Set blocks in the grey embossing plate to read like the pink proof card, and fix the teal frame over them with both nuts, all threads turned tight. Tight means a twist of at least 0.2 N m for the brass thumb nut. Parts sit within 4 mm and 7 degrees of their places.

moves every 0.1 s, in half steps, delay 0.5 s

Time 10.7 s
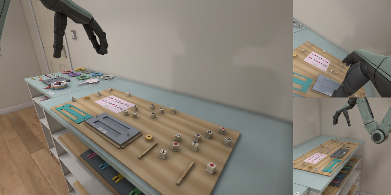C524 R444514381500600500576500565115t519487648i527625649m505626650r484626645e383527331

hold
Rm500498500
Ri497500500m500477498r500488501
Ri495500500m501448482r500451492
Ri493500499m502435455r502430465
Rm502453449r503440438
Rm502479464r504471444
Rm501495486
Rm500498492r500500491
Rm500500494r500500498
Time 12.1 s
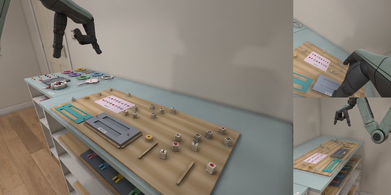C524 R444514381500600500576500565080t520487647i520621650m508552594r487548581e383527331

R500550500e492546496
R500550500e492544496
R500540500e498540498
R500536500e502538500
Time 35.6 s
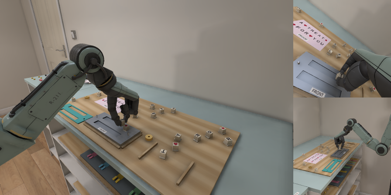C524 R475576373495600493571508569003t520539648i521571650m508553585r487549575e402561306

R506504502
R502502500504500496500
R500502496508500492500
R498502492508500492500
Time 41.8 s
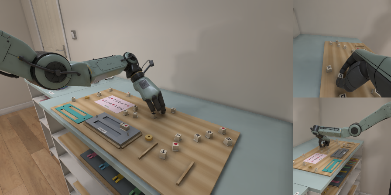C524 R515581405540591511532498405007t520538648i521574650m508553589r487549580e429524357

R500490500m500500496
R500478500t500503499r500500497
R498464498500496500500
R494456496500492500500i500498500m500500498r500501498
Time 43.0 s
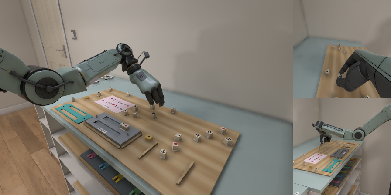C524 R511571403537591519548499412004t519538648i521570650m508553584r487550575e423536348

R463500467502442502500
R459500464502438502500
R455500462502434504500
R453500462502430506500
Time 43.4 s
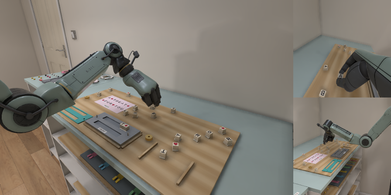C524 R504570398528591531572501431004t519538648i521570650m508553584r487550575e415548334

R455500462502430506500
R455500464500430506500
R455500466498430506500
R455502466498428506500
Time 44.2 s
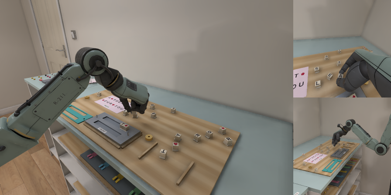C524 R483570383483591538597507525004t519538648i521570650m508553584r487550575e404560306

R494528496500488502500
R498522498500496502500t501503500
R500512498
R500504500
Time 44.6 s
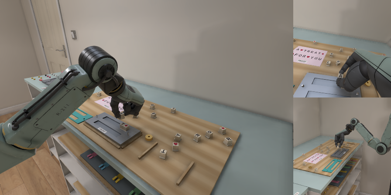C524 R474572376467591525576510564004t519538648i521570650m508553584r487550575e406560303

hold
hold
R502504498
R504508496502500500500
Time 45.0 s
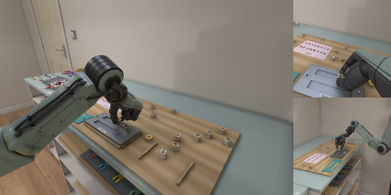C524 R473576375464591523572511569004t520538649i521570650m508553584r487550575e406560302

R506506498
R506504502
R504502500504502496500
R500502496508502492500
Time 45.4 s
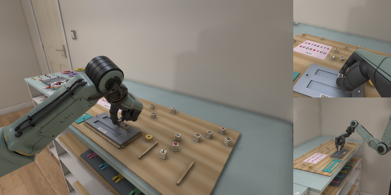C524 R473577375464591523572511568004t520538649i521570650m508553584r487550575e406560302

R496504494508500492500
R498504496508500492500
R500502498
hold
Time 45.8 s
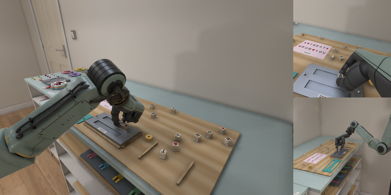C524 R474578375465590525572509568004t520538649i521570650m508553584r487550575e405561302

hold
hold
Rt500502499
Rt500501500i500499500
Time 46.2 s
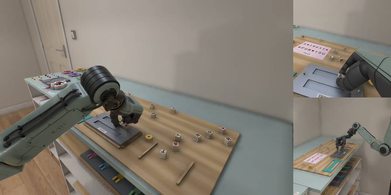C524 R474579374470591530573502569004t520538649i521570650m508553584r487550575e401562299

Rt500499500i500501500
hold
Rt500499500i500501500
Rt500499500i500502500
Rt500497500i499504500
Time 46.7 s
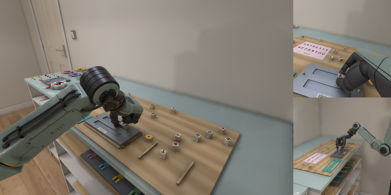C524 R474578374470591530573502568004t520538649i521570650m508553584r487550575e401562299

Rt500496500i499505500
Rt500498500i499505500m500500502r500499503
Rt500501500m500500503r500499504
R500498500t500501500
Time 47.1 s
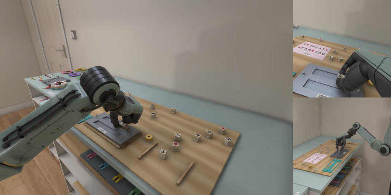C524 R474578374470591530573502568006t520537649i521571650m508553584r487550575e401562299

R500488500t500499500i500502500m500500503r500500502
R500476502500502500500
R504470510496512496500m500500502r500500501
R507472520490526492500
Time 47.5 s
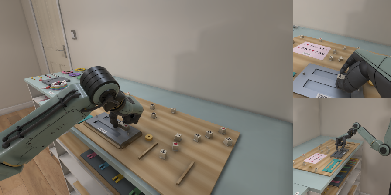C524 R474578374470591530573502568012t520534649i521577650m508553586r487549577e401562299

R509482528486536487500
R511492534484544487500
R513498539482546487500
R515498539480546487500
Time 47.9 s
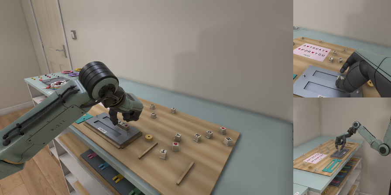C524 R474574375472591530576502565013t520533649i521579650m508553588r487549579e402561300

R516500541480548489500
R516500541480548491500
R514502541478546491500
R516510541476546493500
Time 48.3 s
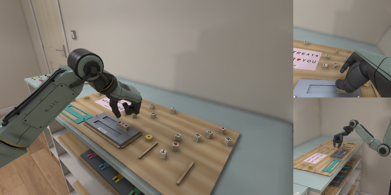C524 R478572382489596525592500538014t520533649i521579650m508553589r487549579e400561305

R517516539478544497500
R511516524486528499500
R504514508494510500500
R500508500
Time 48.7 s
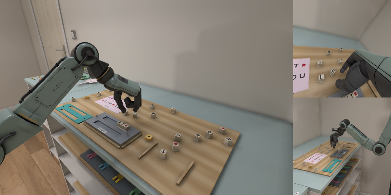C524 R482572390503599511600497503014t520533649i521579650m508553589r487549579e404557319

hold
R500500500500500500500
hold
R500502500
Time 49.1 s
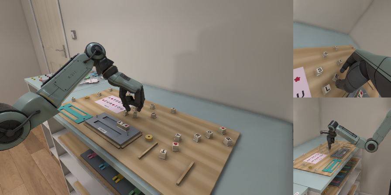C524 R484576396505600499598495481014t520533649i521579650m508553589r487549579e408552330

R504510502
R506520504
R506522504
R504518502
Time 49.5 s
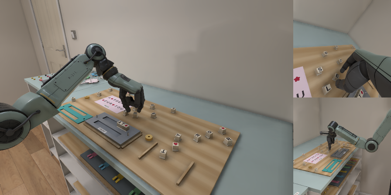C524 R484576396505600499598494481014t520533649i521579650m508553589r487549579e408552330

R502512502
R500506500t500503500i500497500
Rt500506500i501494500
hold
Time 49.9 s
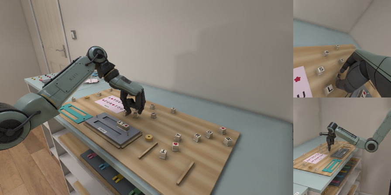C524 R485579396505600499598495481014t520533649i521579650m508553589r487549579e408552330

Rt500505500i501494500
Rt500505500i500494500
Rt500505500i500494500
Rt500503499i500497499
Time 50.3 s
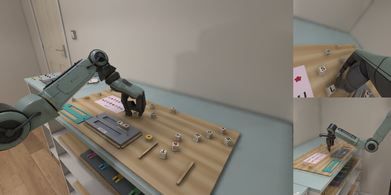C524 R486581396505600499598495481010t520535649i521576650m508553589r487549579e408552330

R500502500i501496498m500500498r500500498
R500500500m500500496r500500497
R500490500r500500496
R500478500i500497499m500500497
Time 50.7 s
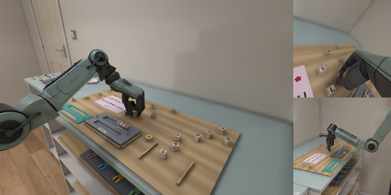C524 R486581396505600499598494481003t520540649i521571651m508553589r487549579e408552330

R498464498500498500500
R496456494500492500500
R489460486500478502500
R479470475500464506500
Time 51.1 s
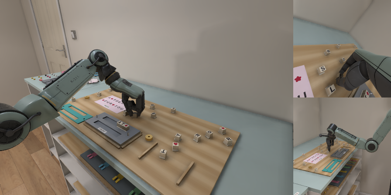C524 R486580396505600499598494481003t520539649i522571650m508553586r487549577e408552330

R467484465500448508500
R462496456498436510500
R458500454498428510500
R460500456496428510500
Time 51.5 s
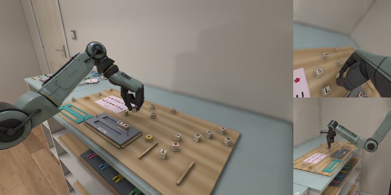C524 R484572395505600499599495489004t520539649i521571650m508553584r487549575e408553329

R464506461496438510500
R469512469496450508500
R481520479496468506500
R490528490498484504500
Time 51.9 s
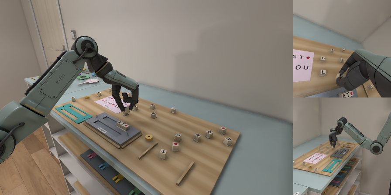C524 R476570386499600499593501536004t520539649i521571650m508553584r487549575e404558316

R496524498500494502500
R500516498
R500508500
R500502500
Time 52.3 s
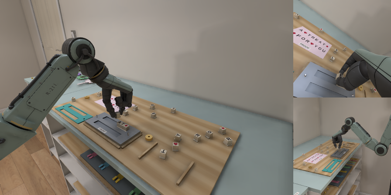C524 R469572379495600494573507568004t520539649i521571650m508553584r487549575e401560309

R500500500
hold
hold
R502506498498498500500
